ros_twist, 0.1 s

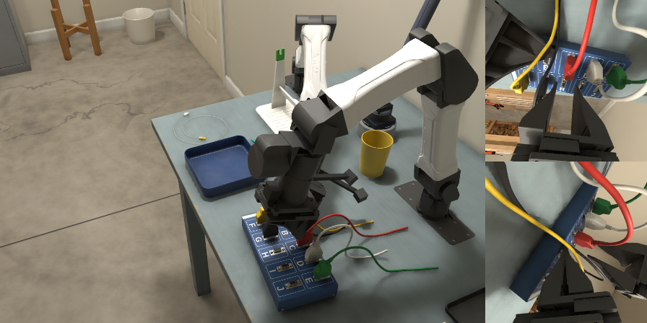R 371 259 44, 69 58 -43, -2 61 79, 0. L 410 291 89, 26 -3 -97, 10 100 0, 30. Camera 737 820 767, -29 -72 -63, -92 40 -2

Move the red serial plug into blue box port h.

right_twist: {linear: {x: 0.000, y: 0.000, z: 0.000}, angular: {x: 0.00, y: 0.00, z: 0.00}}
right_gripper: {position: 0.000}
left_twist: {linear: {x: -0.044, y: 0.001, z: -0.031}, angular: {x: 0.00, y: 0.00, z: 0.00}}
left_gripper: {position: 0.030}
